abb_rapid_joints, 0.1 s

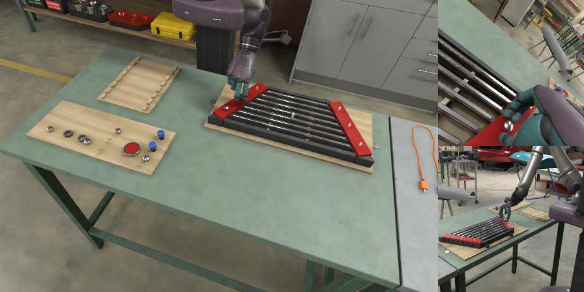R joints -29 38 21 122 -102 38 138, 399 269 927, 0 0 -100, 100 0 0, 23, tips 15 28 124, 24 66 125, 5 67 125, -10 42 58, -22 41 52. Torso joints 761. Base. Camera 1105 404 1525, -61 -18 -77, -33 94 4
MoveAbsJ [-29.4,38.1,21.4,121.9,-102.3,38.0,138.1], vmax, fine, tool0;
g_MoveTo 23.5;
Set_thumb [14.9,28.2,124.2];
Set_index [23.7,66.0,125.0];
Set_middle [5.3,67.3,124.8];
Set_ring [-9.7,42.3,57.6];
Set_little [-21.6,40.7,52.2];
Set_torso [760.7];
Set_base [0.0,0.0,0.0];

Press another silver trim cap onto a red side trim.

g_MoveTo 29.0;
Set_thumb [15.0,24.4,124.2];
Set_index [23.7,68.8,125.0];
Set_middle [5.8,69.6,124.8];
Set_ring [-9.7,39.8,62.0];
Set_little [-20.8,39.3,57.5];
